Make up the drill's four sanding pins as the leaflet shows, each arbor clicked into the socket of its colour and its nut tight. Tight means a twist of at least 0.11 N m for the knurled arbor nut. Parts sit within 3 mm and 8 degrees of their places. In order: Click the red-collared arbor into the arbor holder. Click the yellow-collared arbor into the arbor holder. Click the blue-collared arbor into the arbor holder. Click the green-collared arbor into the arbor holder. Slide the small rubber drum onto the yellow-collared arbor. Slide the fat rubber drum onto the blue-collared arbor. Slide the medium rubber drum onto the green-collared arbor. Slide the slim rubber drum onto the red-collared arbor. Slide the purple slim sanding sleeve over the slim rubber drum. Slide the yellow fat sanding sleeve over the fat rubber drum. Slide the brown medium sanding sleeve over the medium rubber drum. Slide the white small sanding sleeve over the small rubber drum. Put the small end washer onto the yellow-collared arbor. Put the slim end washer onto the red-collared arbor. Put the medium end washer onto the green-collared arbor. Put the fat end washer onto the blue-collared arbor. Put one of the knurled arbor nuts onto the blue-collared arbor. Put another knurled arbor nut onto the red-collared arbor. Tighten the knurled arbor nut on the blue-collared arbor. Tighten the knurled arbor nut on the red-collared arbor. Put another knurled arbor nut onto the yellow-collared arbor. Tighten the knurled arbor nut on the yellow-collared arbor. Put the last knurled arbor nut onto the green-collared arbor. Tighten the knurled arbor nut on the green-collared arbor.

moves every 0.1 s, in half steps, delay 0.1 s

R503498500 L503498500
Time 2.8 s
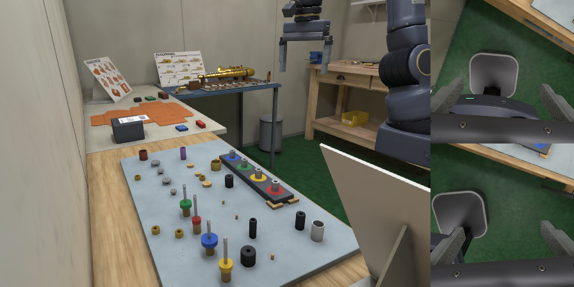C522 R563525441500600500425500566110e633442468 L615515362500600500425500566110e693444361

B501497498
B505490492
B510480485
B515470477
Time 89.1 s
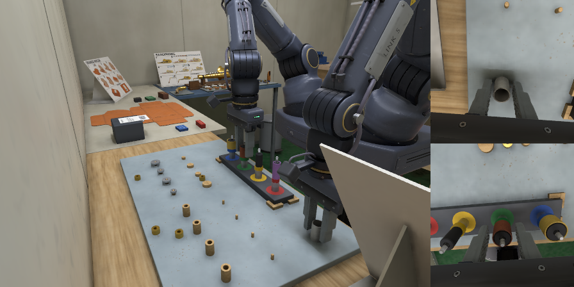C522 R521575416500600500457500590038e520465476 L548587349500600500457500590022e583460365

R501486502 L503486503
R501464502 L501466504
R494452502 L496442514500500500496
R479456503 L489424530
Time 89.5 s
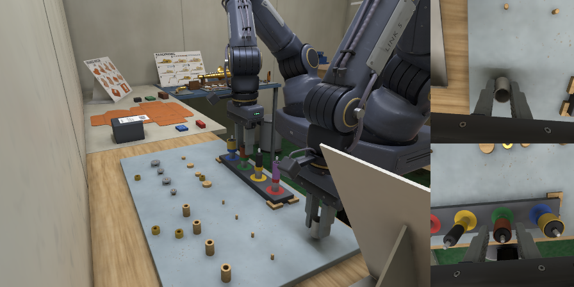C522 R521571416500600500457500590038e521464478 L548584349500600500457500590021e585458367

R454470502 L482418550
R427488505 L478424566500500500500
R406504505 L473430579
R396512505e461538504 L470440584
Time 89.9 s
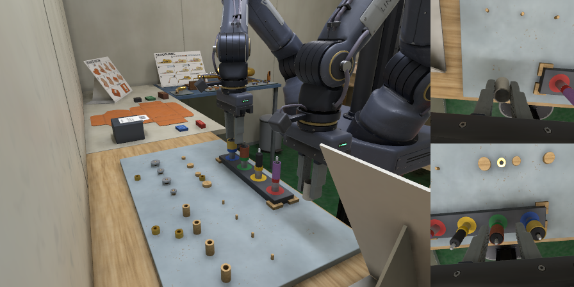C522 R512565416501600500457500590038e520464482 L544567358500600500457500590021e594450375

R393518505e459544501 L468450591
R396520505e462546496 L468460591
R395526504e462552490 L466468598
R399528503e464556486 L466478598
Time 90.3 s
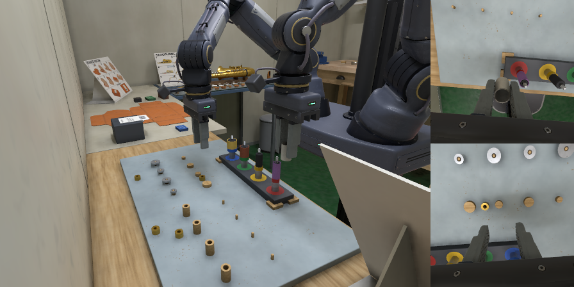C522 R489569417501600500457500590038e512472482 L537556377500600499457500590021e596446383

R402534503e466562485 L468494591
R408540503500502503500e467566481 L471512583
R430542502 L480526560
R462540501 L491534532
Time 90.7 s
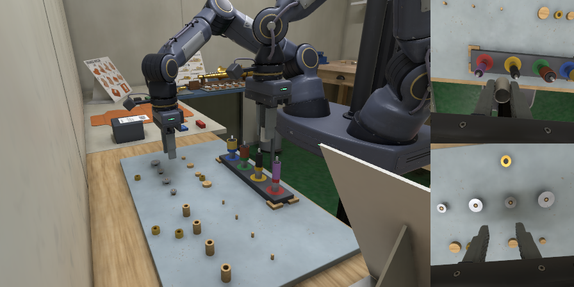C522 R467576417501600500457500590038e505486478 L530555396500600499457501590021e590446390

R484528500 L499528511
L503514503
hold
R503498500
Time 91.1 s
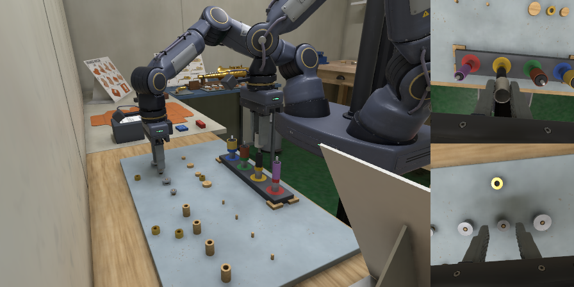C522 R461583418500600500458500591038e502492476 L528561401500600500457500590021e585448393

hold
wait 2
R504498499 L502498499
hold
hold
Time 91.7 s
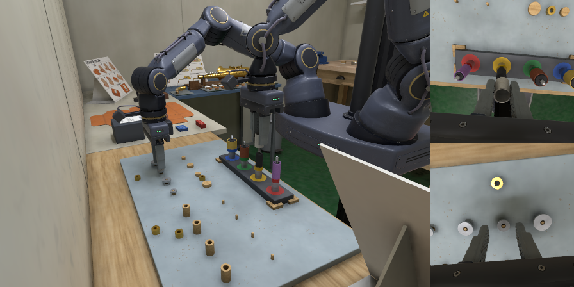C522 R461583418500600500458500591038e502491476 L528561401500600500457500590021e585448392

L503500500
hold
R500500500500500500496 L503502500
R500512503 L503512500
R502526506 L503526500
R502526506 L502528499
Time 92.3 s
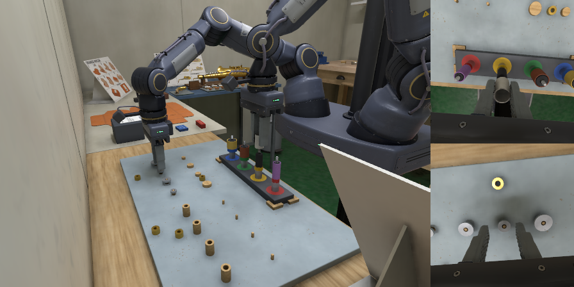C522 R461584417500600500458500591038e502492476 L529562401500600500457500590021e584448392

R501516504 L503524500
R501506502 L503524500
L503530500
L501530502
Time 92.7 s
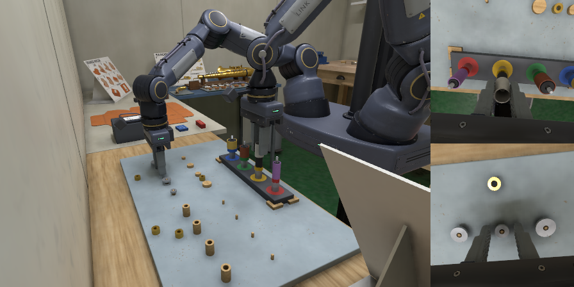C522 R461588418500600500458500591034e502494476 L528568400500600500457500590021e580450393

L501528502
L503520500
L502510499
L500504500
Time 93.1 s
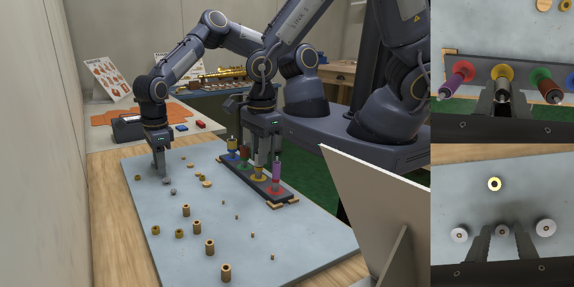C522 R461588418500600500458500591034e502494476 L529574401500600500457500590021e576453394

hold
hold
R502498499500500500466 L501502502500500500513
hold
R503498500
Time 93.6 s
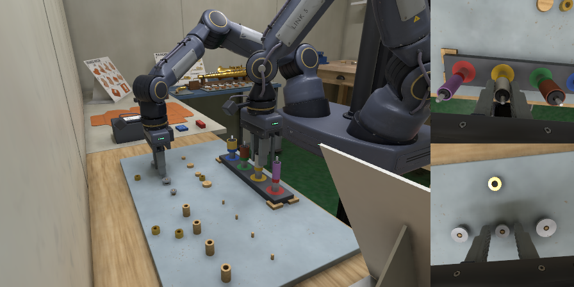C522 R461588418500600500458500591034e502494476 L528574400500600500457500590021e575453393

hold
R501498502
hold
R501494502 L503494500
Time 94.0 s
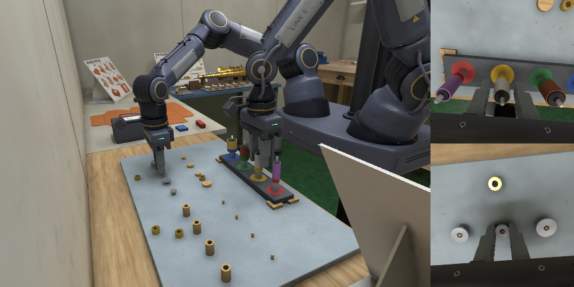C522 R461588418500600500458500591019e502494476 L528575401500600500457500590034e575453394

R503478500 L503476500
R507458499 L502456499
R526440493 L499434493
R548434488 L496420483
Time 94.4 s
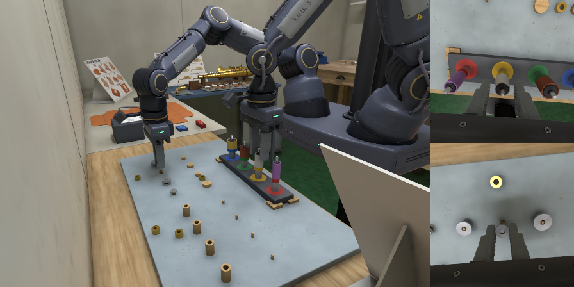C522 R462582418500600500458500591019e502491477 L528568400500600500457500590034e579451393

R569440482 L490420461
R582448479 L482430439
R591454474e528454502 L477444422
R594460474e528460499 L476456415
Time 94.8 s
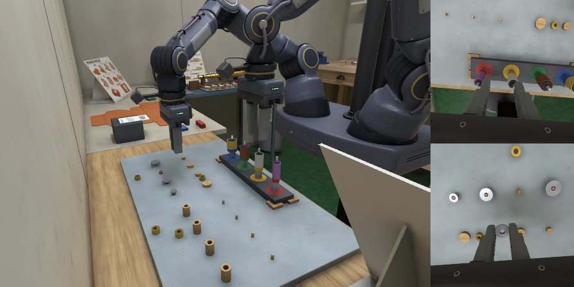C522 R477570414499600500458500591019e508479478 L525552390500600500457500590034e588447389

R598466476e530462495 L473466407
R600468475 L470476404
R600472475 L470486404
R597476474 L471494406
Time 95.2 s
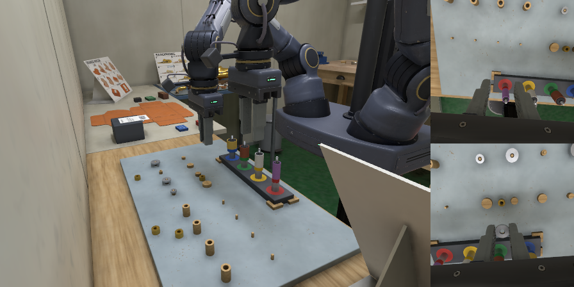C522 R498562408500600500458500591019e515470477 L519546370500600500457500590034e588449382

R600480475 L471502406
R600484475 L471510406
R591492477 L475520413
R578502480 L478530426
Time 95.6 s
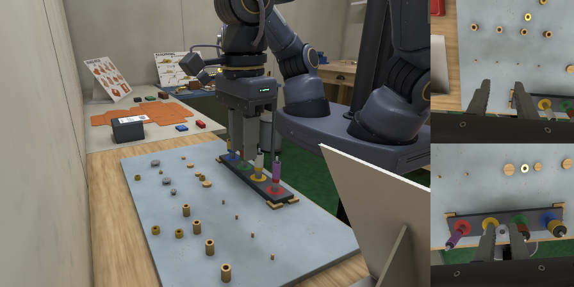C522 R519559403500600500458500591019e523464473 L513547350500600500457500590034e581455375

R553514488 L485536452
R527522495 L493534477
R511516501 L498520494
R504506502
